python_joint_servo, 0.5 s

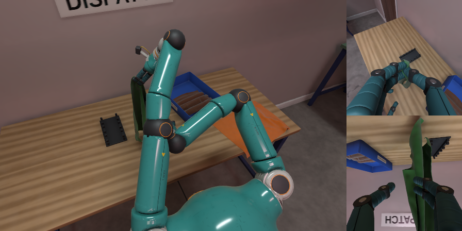R joints 141 36 -81 116 61 -101 21, 495 51 262, 87 -3 -49, 4 100 0, 38, tips 0 -28 146, 12 27 147, -12 27 147. L joints 158 17 -103 17 -90 116 -17, 584 102 458, 35 53 -78, 83 -55 0, 0, tips 0 6 145, 12 -2 146, -12 -3 147. Torso joints 409. Base. Camera -111 237 977, 64 -27 -72, -38 -93 1
right.servo_j([2.467, 0.622, -1.421, 2.026, 1.070, -1.757, 0.359])
right.gripper.move(0.038)
right.move_thumb(0.000, -0.028, 0.146)
right.move_index(0.012, 0.027, 0.147)
right.move_middle(-0.012, 0.027, 0.147)
left.servo_j([2.757, 0.297, -1.792, 0.304, -1.578, 2.029, -0.296])
left.gripper.move(0.000)
left.move_thumb(0.000, 0.006, 0.145)
left.move_index(0.012, -0.002, 0.146)
left.move_middle(-0.012, -0.003, 0.147)
torso.move(0.409)
base.move(0.000, 0.000, 0.000)

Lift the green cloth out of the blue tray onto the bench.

left.move_thumb(0.000, -0.005, 0.140)
left.move_index(0.012, 0.005, 0.143)
left.move_middle(-0.012, 0.006, 0.143)
